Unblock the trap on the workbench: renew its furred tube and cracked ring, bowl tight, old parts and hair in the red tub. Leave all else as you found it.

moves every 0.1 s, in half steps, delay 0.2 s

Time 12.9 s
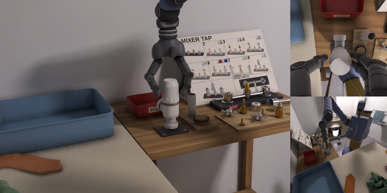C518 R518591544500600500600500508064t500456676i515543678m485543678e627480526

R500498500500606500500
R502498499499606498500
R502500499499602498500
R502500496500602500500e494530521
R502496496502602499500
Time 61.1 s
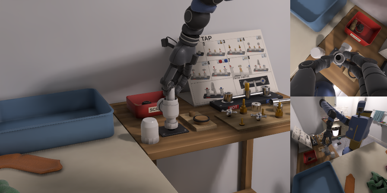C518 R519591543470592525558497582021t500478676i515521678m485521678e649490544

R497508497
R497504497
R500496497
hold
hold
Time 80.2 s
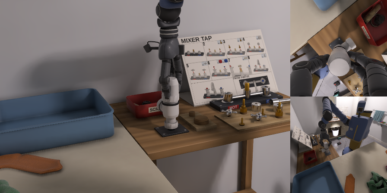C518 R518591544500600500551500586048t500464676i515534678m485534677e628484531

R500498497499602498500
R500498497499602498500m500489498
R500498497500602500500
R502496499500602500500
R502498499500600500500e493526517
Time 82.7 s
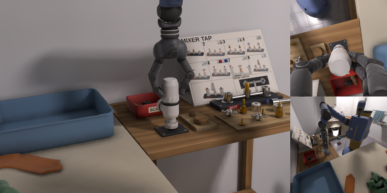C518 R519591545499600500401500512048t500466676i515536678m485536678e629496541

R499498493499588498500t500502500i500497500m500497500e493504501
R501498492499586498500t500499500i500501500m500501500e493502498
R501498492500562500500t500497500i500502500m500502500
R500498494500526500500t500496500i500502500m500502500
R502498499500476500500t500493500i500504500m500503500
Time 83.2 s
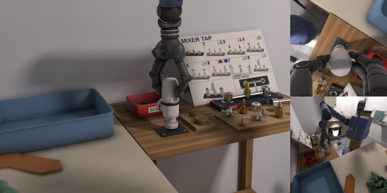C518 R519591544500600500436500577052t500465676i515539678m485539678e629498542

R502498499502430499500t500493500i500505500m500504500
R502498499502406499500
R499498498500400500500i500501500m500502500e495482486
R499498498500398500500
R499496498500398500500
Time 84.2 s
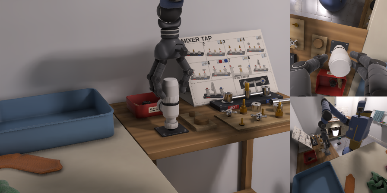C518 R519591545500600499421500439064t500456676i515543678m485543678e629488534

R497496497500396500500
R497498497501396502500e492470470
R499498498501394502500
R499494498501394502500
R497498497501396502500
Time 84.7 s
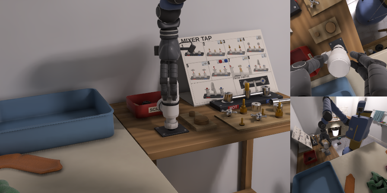C518 R519591545500600499514499401064t500456676i515543678m485543678e628479526

R497498497501396502500e488472462
R499498496500392500500
R498494494501390502500
R499496496501390502500
R500498497501390502500e483472456
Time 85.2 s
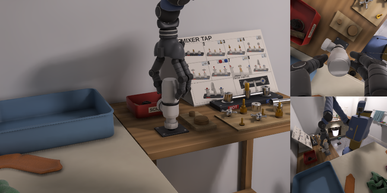C518 R518591545500600499586499449064t500456676i515543678m485543678e625471515

R499498496501392502500
R500496494501398502500
R502496496500400500500e489492478
R500498497500402500500e493502495
R500498497501404502500e497504505
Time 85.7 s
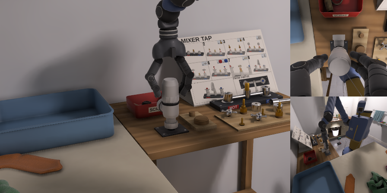C518 R518591544500600499586500551064t500456676i515543678m485543678e622464504

R500498497501404502500e498504507
R502496496500404500500e497504505
R502498496500404500500t500508500i500491500m500491500e497506505
R503496497500404500500t500502500i500498500m500498500e497506505
R502498499502416499500i500499500e497506505
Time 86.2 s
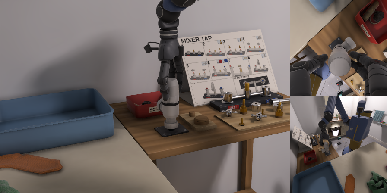C518 R519591544500600499523501597062t500458677i515542678m485542678e623463504

R500496497501450502500t500505500i500494500m500494500
R499498496500484500500t500505500i500494500m500495500
Rm500495500
Ri500497499
Rt500509498i500491498m500492498
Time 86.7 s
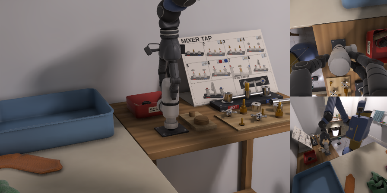C518 R519591544500600500483501599051t500463677i515537679m485537679e623463505

Rt500517495i500485496m500486496
R500498497500514500500t500519495i500483496m500484496
R499498496500554500500
R497498497500592500500
R497498497500610500500
R499496498500612500500t500516496m500486497e507544560
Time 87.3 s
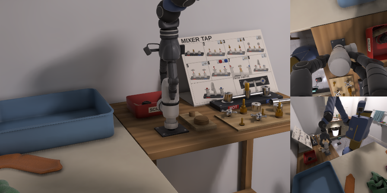C518 R519591544500600500510500600048t500465676i515536678m485535678e624466509

R499498498500612500500i500485497
R499498498500612500500m500487497
R499496498499610498500i500486497
R499498498499606498500
R502498499500606500500
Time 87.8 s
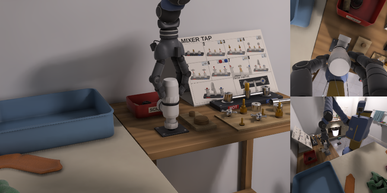C518 R518592545500600500590500543048t500464676i515535678m485535678e627476523

R502498499500606500500t500516496i500487497m500488498e498534531
R502498499499606498500m500489498
R502498499499608498500t500515496i500488497
R504498499499606498500
R504498499500602497500e494532524
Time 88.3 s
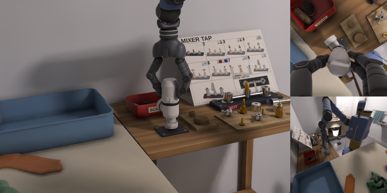C518 R518592545500600500586500449048t500464677i515535678m485534678e628485532

R504498499500602497500
R503498497500602500500
R505498496500602500500e497530521
R505498496499600498500
R505498496499600498500
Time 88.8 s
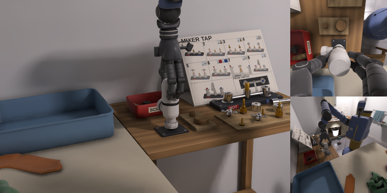C518 R518592545499600500508500400048t500464677i515535678m485534678e629493538

R506498495499598498500e496528517
R506498495499598498500e495518510
R505498493499594498500e494510505
R505498493500590500500e496500498
R503498492500590500500e498494494
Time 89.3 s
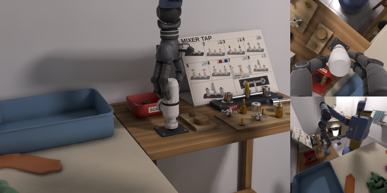C518 R519592545500600500421500439048t500465676i515536678m485535678e629498542

R503496492499592498500t500515496i500486497m500486497e496506501
R502498493499594498500e495508504
R501498492500594500500e496498498
R501496492500592500500t500513497i500487497m500487497
R501498492500588500500t500506499i500494499m500494499e494516508
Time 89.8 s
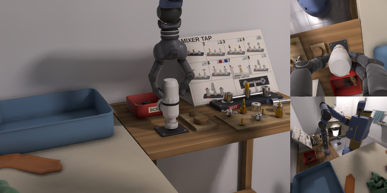C518 R519592545500600500401500512048t500466676i515537678m485536678e629497541

R501498492499588498500t500499500i500501500m500501500e494514505
R501498492499578498500t500498500i500501500m500502500e493506501
R500498494500546500500t500496500i500502500m500502500
R499498496500502500500t500495500i500502500m500502500
R500498497500452500500t500493500i500505500m500504500e496492493
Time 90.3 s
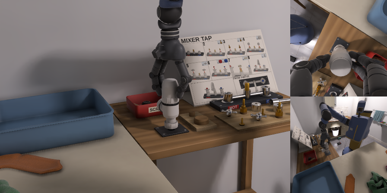C518 R519592544500600500436500577053t500464676i515540679m485539679e629498542

R499498498500414500500t500494500i500505499m500504499
R500496497500400500500i500502499e498478483
R500498500500398500500i500499500m500501500
R500498500500398500500e497476481
R500498500501400502500m500499500
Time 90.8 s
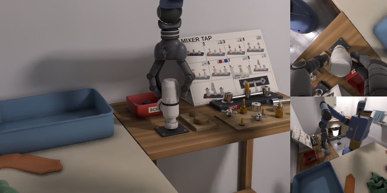C518 R519592544500600499404500528065t500457676i515544678m485543678e629494539

R499496498501400502500
R499496498500398500500e493476477
R499496498500398500500
R499496498501398502500e493472474
R499498498501398502500
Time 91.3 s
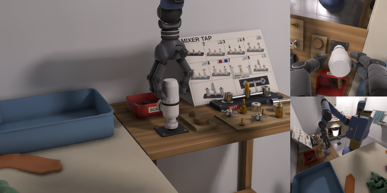C518 R519592545500600499421500439064t500456676i515543678m485543678e629486533

R497498500503398500500
R499498498502396499500e488472468
R497496497500394500500
R497496497500394500500e490470464
R497498497501392502500
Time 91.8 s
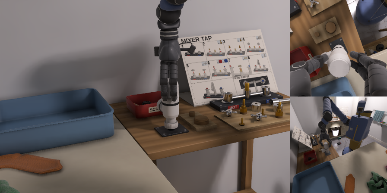C518 R519592545501600500504500400064t500456676i515543678m485543678e627478525

R499496496501390502500
R499496496501388502500e487472458
R499496496500388500500
R498496494500388500500
R499498496501390502500
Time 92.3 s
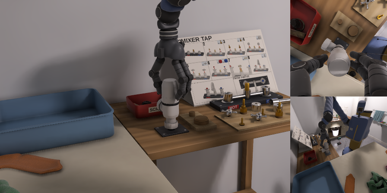C518 R518592545500600500587500451064t500456676i515543678m485543678e624469513

R500498497501394502500
R502498496500400500500e489488475
R500496494500404500500e493498492
R500498497500406500500e498504504
R502498499500404500500e500504506
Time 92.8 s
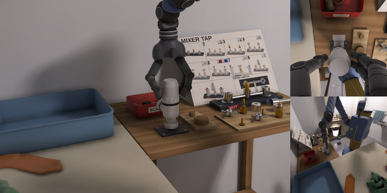C518 R518592544501600500589500545064t500456676i515543678m485543678e622464505

R502498499500402500500e498504504
R502496496501402502500t500505500i500495500m500495500e498504504
R502496496500404500500t500512500i500488500m500488500e500504506
R502496496500406500500i500488500m500488500e497504505
R500498497500434500500t500504499i500496499m500497499
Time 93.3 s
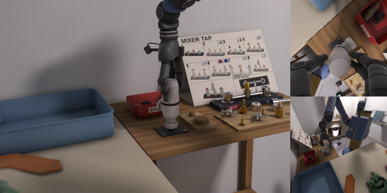C518 R519592544500600500521500598060t500458676i515541678m485541678e623464505

Rt500509497i500491497m500494498
R499500496500496500500t500517495i500485496m500488497
Rt500520494i500482495m500484496
Rt500521494i500480495m500483496
Rt500521494m500483496
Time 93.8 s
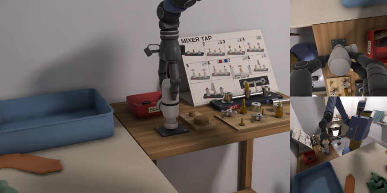C518 R519592544500600500483500599048t500465676i515536678m485535677e623463504

R499496496500502500500
R497498497500538500500
R497498497500582500500
R497498497500608500500
R497498497500614500500
R496498498500612500500
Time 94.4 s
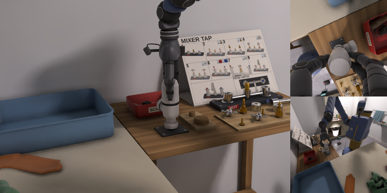C518 R519592544500600500532500595048t500465676i515536678m485534677e624467511

R499498498500610500500
R499498498500608500500e502550557
R500498500499610498500
R500498500499608498500
R500498500500608500500
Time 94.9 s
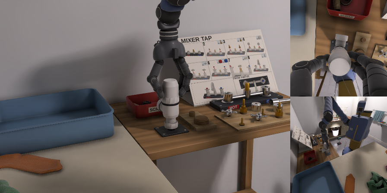C518 R518592544500600500597500523048t500465676i515535678m485534677e627477524

R503498500500606500500
R503498500499606498500e497534530
R503498500499604498500
R504498499502604499500
R504498499500602497500
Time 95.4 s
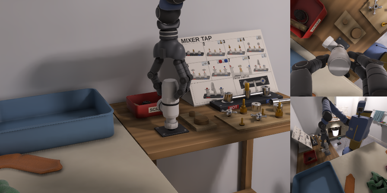C518 R518592545499600500573500432048t500464676i515535678m485533677e628486533

R504498499499604498500e494532521
R506498498499604498500
R507498496499602498500
R507498496499602498500
R507498496499600498500e496526517
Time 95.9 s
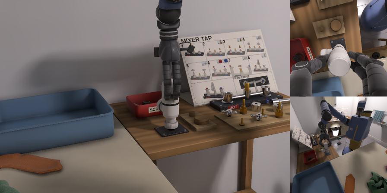C518 R518592545500600500487500401048t500464676i515535678m485534678e628494539

R508498493499594498500e496522514
R508498493499590498500e495512507
R506498492499584498500e497508503
R506498492500566500500e497498497
R505498493500546500500e499486490
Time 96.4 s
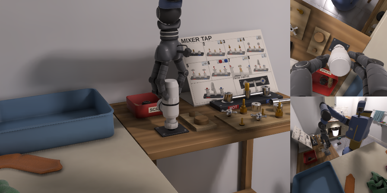C518 R519593545500600500413500450048t500465676i515536678m485535678e628498542

R503498492499536498500e497480484
R503498492499534498500e495480483
R503498492500534500500e497478484
R503498492500534500500e497478484
R503498492500534500500e495480483
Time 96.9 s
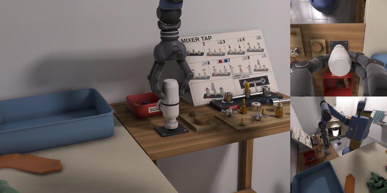C518 R519593545500600500402500480048t500466676i515536678m485535678e629492538

R502498490500534500500e497484484
R502498490500534500500e496494493
R502498493499534498500e495496494
R502498496499528498500e495494494
R502498496500518500500m500480495
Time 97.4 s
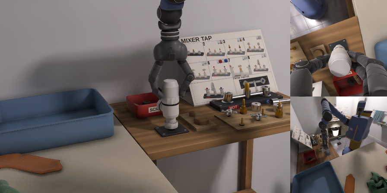C518 R519593545500600500401500510047t500466676i515536678m485536678e629488535

R500498497500496500500
hold
hold
hold
hold
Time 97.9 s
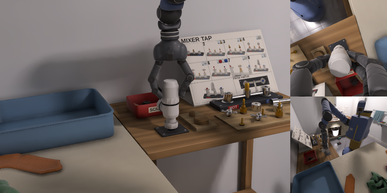C518 R519593544500600500401500512047t500466676i515535678m485536678e629487534

R500498497500498500500t500514496i500488497m500486497
R500498497502494499500t500504499i500496499m500496499
Rt500499500i500501500m500501500
R500496497501498502500t500498500i500502500m500502500
R500482497504496505500t500497500i500503500m500503500
R502468499508494509500t500495500i500504500m500504500
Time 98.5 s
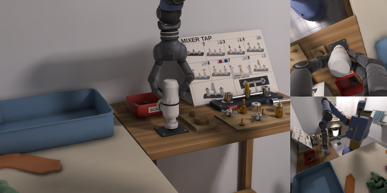C518 R519593544500600500401500510050t500464676i515537678m485537678e629486534

R502452496516484518500t500487500i500511500m500511500
R505444493524474527500i500509500m500508500
R509442489528462529500
R512450487530456525500t500497500
R511462488524462516500
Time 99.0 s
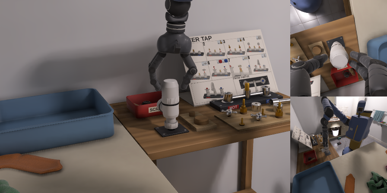C518 R519583544484598513401484494072t500452676i515546678m485547678e645480535

R511470488521470508500
R514470485521468506500e545482490
R521464482527460506500e556478488
R533458474539446505500e573474486
R539456469552436505500e585474484
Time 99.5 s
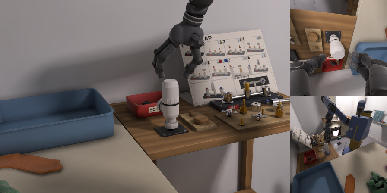C518 R522573542466591525412479457074t500451676i515547678m485547678e661474533

R539460469556436504500e582478484
R535466470554442501500e573484486
R524476476541458498500e552492492
R517484485528474499500e534498497
R506492492514488501500
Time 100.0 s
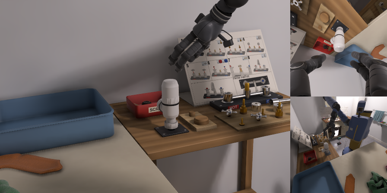C518 R532563535445573540451510413074t500451676i515547678m485547678e679468528

hold
R500496497500500500500
hold
hold
hold
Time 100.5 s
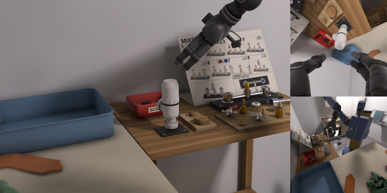C518 R533562534442571541456516412074t500451676i515547678m485547678e682468527

hold
hold
hold
hold
hold
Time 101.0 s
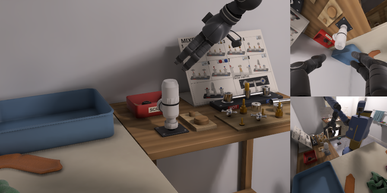C518 R533562534442571541456515412074t500451676i515547678m485547678e682468527

hold
hold
hold
hold
hold
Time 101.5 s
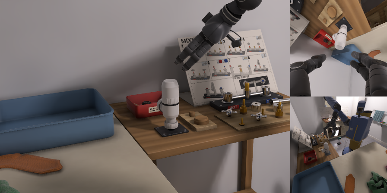C518 R533562534442571541456515412074t500451676i515547678m485547678e682468527

done
